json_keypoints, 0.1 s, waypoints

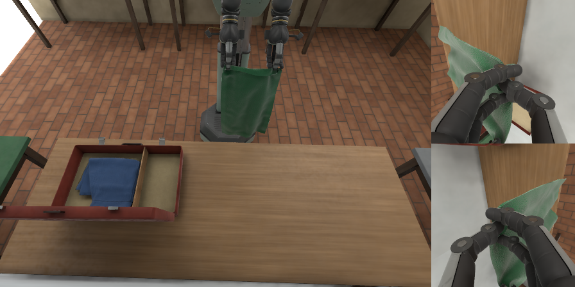R 551 -56 512, 68 0 -74, -74 0 -68, 0, tips 0 -7 144, 23 -13 139, 0 10 148, -23 -5 143. L 553 132 515, 68 -1 -73, 73 0 68, 0, tips 0 2 141, 23 15 138, 0 -15 148, -23 8 141. Base. Camera 1273 -83 1100, -51 -1 -86, -4 100 1
{"right": {"points": [469.4, -56.3, 600.4, 558.0, -56.4, 518.9, 543.3, -56.5, 505.3], "thumb": [0.0, -6.6, 144.5], "index": [23.0, -12.7, 138.5], "middle": [0.0, 10.3, 147.5], "ring": [-23.0, -5.0, 142.9]}, "left": {"points": [470.6, 132.8, 602.5, 559.9, 132.2, 521.8, 545.3, 132.1, 508.1], "thumb": [0.0, 2.4, 141.3], "index": [23.0, 14.7, 138.1], "middle": [0.0, -15.3, 148.5], "ring": [-23.0, 8.4, 140.9]}, "base": [0.0, 0.0, 0.000]}

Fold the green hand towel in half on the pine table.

{"right": {"points": [470.5, -55.8, 600.1, 558.9, -56.0, 518.4, 544.2, -56.0, 504.9], "thumb": [0.0, 24.0, 122.7], "index": [23.0, -13.5, 138.0], "middle": [0.0, -14.0, 136.1], "ring": [-23.0, -14.4, 137.0]}, "left": {"points": [471.9, 133.6, 602.4, 560.8, 133.3, 521.2, 546.2, 133.2, 507.6], "thumb": [0.0, -19.6, 125.7], "index": [23.0, 14.7, 137.4], "middle": [0.0, 10.4, 137.9], "ring": [-23.0, 13.1, 137.3]}, "base": [-0.4, -0.5, 0.000]}
